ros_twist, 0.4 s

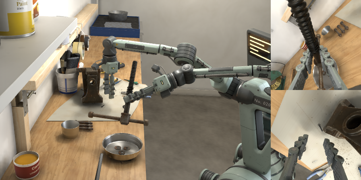R 530 -598 77, 0 1 -100, -31 -95 -1, 46. L 670 -320 180, 76 -51 -40, -64 -50 -59, 18. Camera 1445 455 678, -67 -64 -39, -71 71 5

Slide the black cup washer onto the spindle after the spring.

right_twist: {linear: {x: -0.051, y: 0.056, z: -0.002}, angular: {x: 0.00, y: 0.00, z: 0.00}}
right_gripper: {position: 0.046}
left_twist: {linear: {x: 0.000, y: 0.001, z: -0.001}, angular: {x: 0.00, y: 0.00, z: 0.00}}
left_gripper: {position: 0.000}
